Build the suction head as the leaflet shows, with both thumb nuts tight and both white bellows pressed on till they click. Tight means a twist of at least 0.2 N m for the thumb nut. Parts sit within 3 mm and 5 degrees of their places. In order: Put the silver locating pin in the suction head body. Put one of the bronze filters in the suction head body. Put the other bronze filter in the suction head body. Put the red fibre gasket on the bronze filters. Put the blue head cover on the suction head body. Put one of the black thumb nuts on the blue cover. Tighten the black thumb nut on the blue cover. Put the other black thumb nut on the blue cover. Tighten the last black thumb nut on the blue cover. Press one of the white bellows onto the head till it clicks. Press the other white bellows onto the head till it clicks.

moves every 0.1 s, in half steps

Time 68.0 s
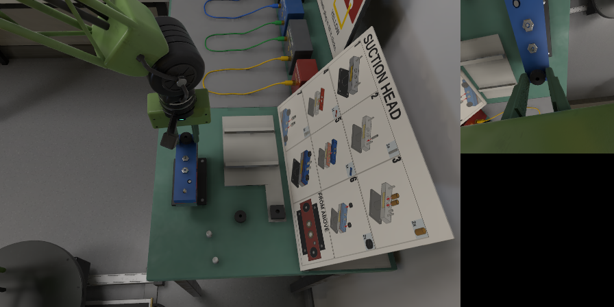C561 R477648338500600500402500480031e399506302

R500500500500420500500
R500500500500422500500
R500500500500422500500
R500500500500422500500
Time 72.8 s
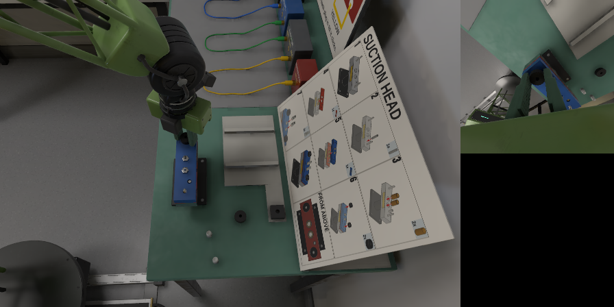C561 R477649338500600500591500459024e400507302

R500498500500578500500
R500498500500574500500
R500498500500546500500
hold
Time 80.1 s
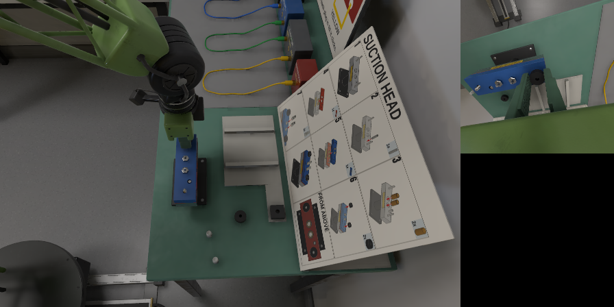C561 R477649338500600500502500600024e400506303

R500500500500580500500
R500500500500580500500
R500500500500578500500
R500500500500578500500
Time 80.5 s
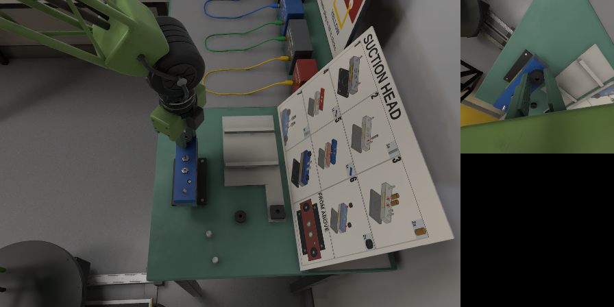C561 R477649338500600500553500585024e400507303

R500500500500578500500
R500500500500578500500
R500500500500578500500
R500500500500580500500
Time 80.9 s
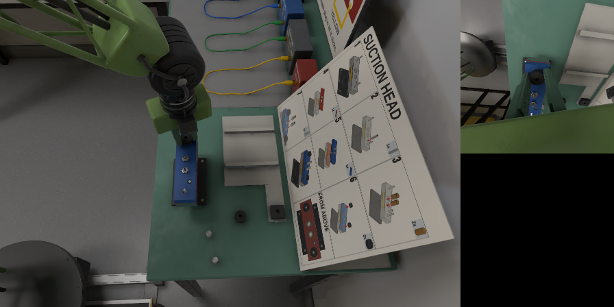C561 R477649338500600500594500533024e400507303

R500500500500580500500
R500500500500578500500
R500500500500578500500
R500500500500578500500
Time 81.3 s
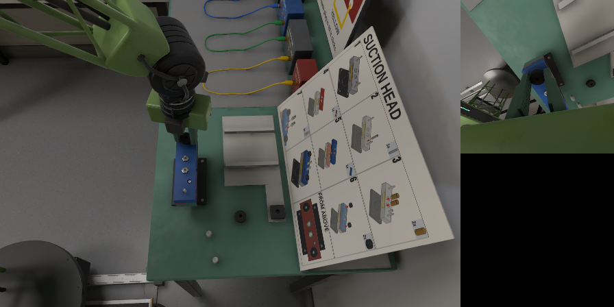C561 R477649338500600500596500473024e400507303

R500500500500578500500
R500500500500578500500
R500500500500574500500
R500500500500546500500
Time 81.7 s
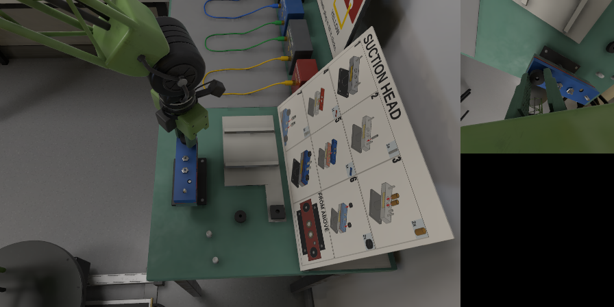C561 R477649338500600500565500424024e400507303

hold
R500500500500502500500
hold
R500500500500500500510
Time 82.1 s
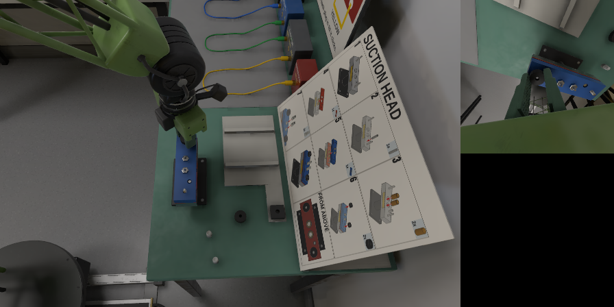C561 R477649338500600500559500420024e400507303

R500500500500500500507
hold
hold
R500500500500494500500
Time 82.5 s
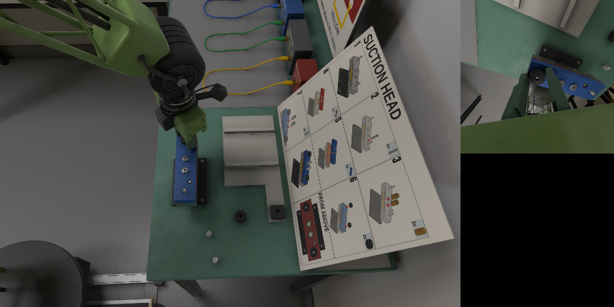C561 R477649338500600500559500420032e400507303

R500500500500466500500
R500500500500436500500
R500500500500424500500
R500500500500422500500
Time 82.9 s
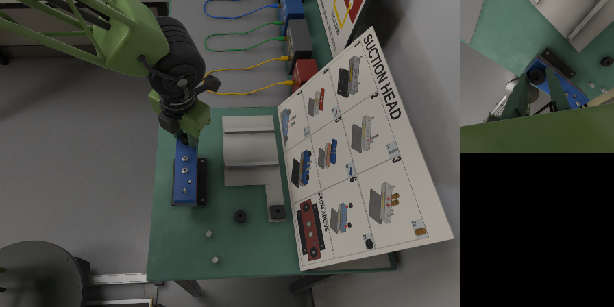C561 R477649338500600500582500443032e400507303

R500500500500422500500
R500500500500422500500
R500500500500420500500
R500500500500420500500
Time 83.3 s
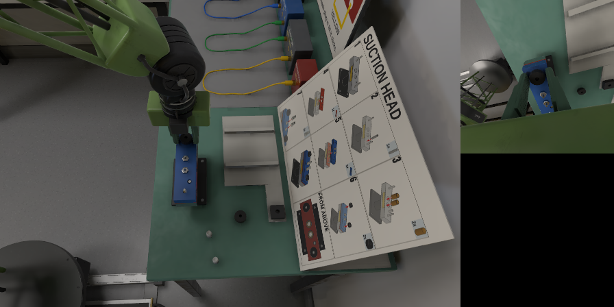C561 R477649338500600500600500500032e400507303

R500500500500422500500
R500500500500422500500
R500500500500422500500
R499500498500422500500
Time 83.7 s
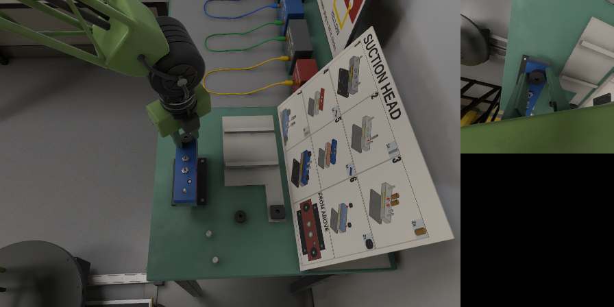C561 R477649338500600500577500564032e400507303

R499500498500422500500
R500500500500422500500
R500500500500422500500
R500500500500422500500
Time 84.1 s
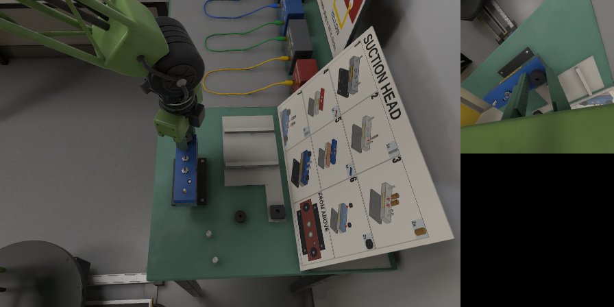C561 R477649337500600500527500596032e400506302

R500500500500422500500
R500500500500420500500
R500500500500420500500
R500500500500422500500
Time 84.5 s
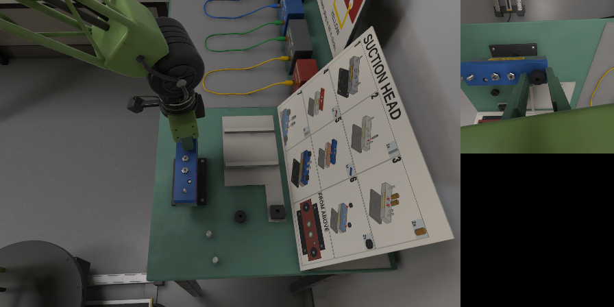C561 R477649337500600500474500597032e400506302

R500500500500422500500
R500500500500422500500
R500500500500422500500
R500500500500422500500
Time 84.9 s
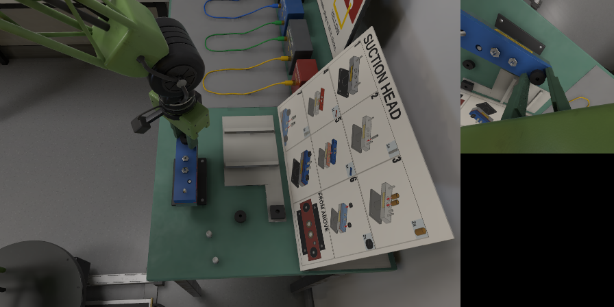C561 R477649337500600500419500559032e400506302

R500500500500422500500
R500500500500422500500
R500500500500422500500
R500500500499420498500
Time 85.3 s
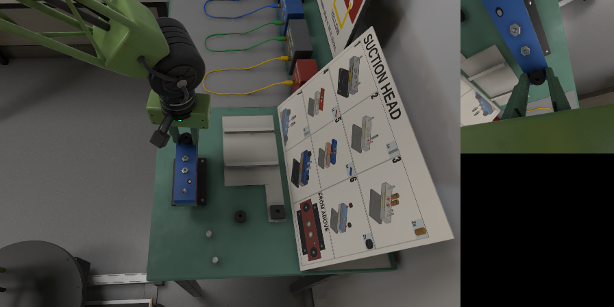C561 R477649337500600500400500503032e400507302

R500500500499420498500
R500500500500422500500
R500500500500422500500
R500500500500422500500
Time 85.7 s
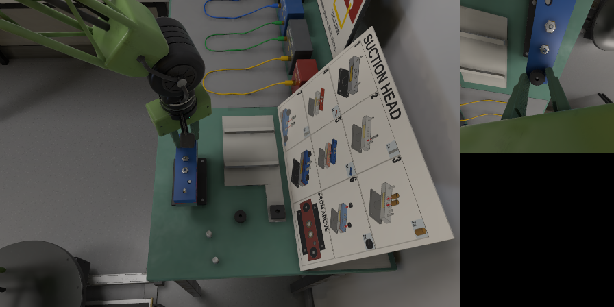C561 R477649337500600500417500445032e400506302

R500500500500422500500
R500500500500428500500
R500500500500456500500
R500500500500484500500
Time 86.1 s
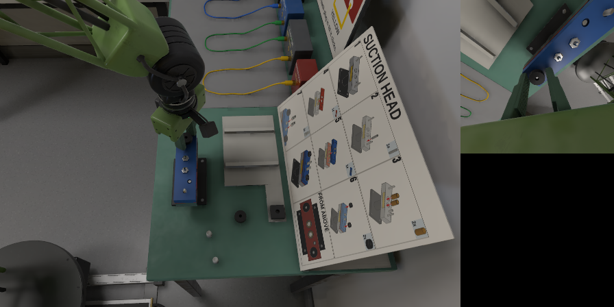C561 R477649337500600500453500412032e400506302

hold
hold
R500500500500502500468
hold
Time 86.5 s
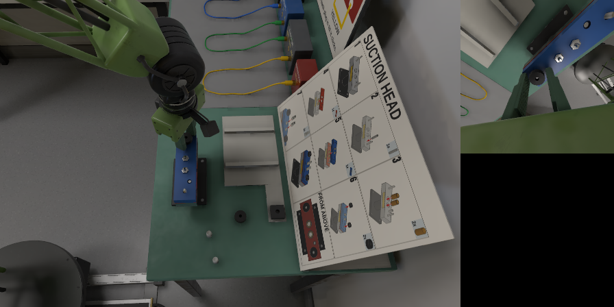C561 R477649337500600500454500411029e400506302

hold
hold
hold
hold
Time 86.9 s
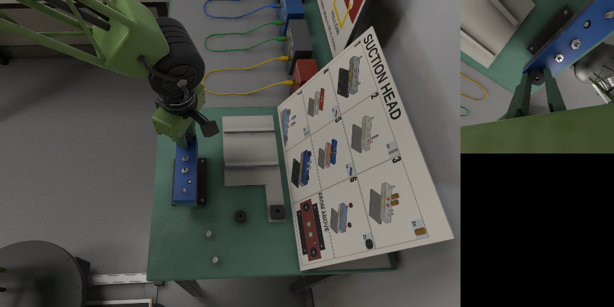C561 R477649338500600500453500412024e400507302

R500498500500506500500
R500498500500534500500
R500498500500562500500
R500498500500576500500
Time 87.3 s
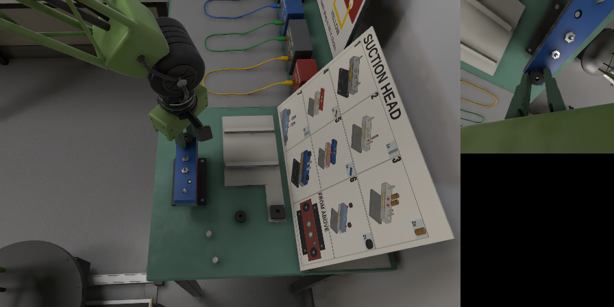C561 R477649338500600500433500426024e400507302

R500498500500578500500
R500498500500578500500
R500498500500580500500
R500498500500580500500
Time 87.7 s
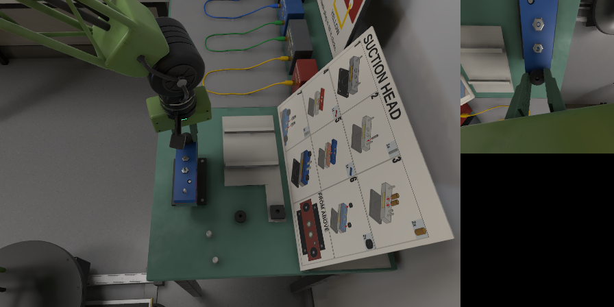C561 R477649337500600500403500478024e400507302

R500498500500578500500
R500498500500578500500
R500498500500578500500
R500498500500578500500
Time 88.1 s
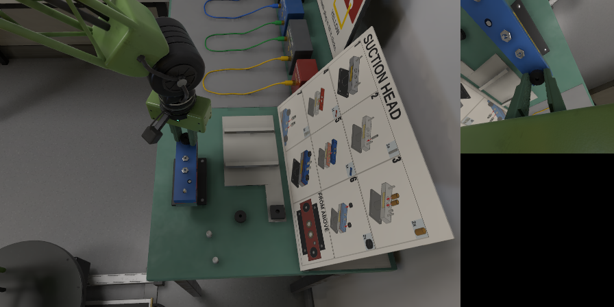C561 R477649337500600500407500537024e400507303

R500498500500578500500
R500498500500578500500
R500498500500580500500
R500498500500580500500
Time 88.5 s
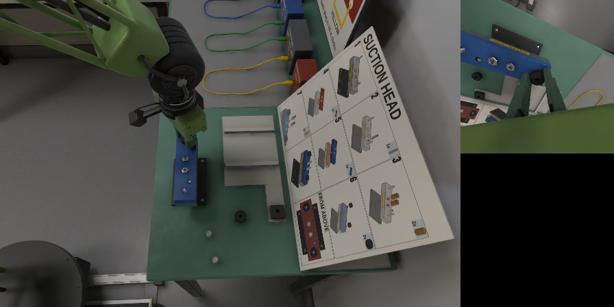C561 R477649338500600500445500584024e400507303

R500498500500578500500
R500498500500578500500
R500498500500578500500
R500498500500578500500
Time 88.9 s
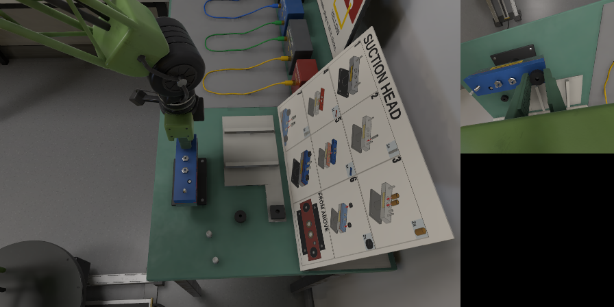C561 R477649338500600500502500600024e400507303

R500498500500580500500
R500498500500580500500
R500498500500578500500
R500498500500578500500
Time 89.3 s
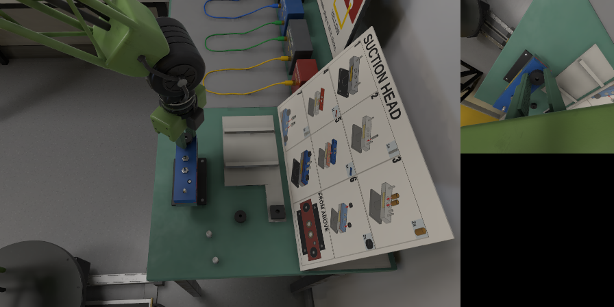C561 R477649338500600500559500581024e400507303

R500498500500578500500
R500498500500578500500
R500498500500580500500
R500498500500580500500
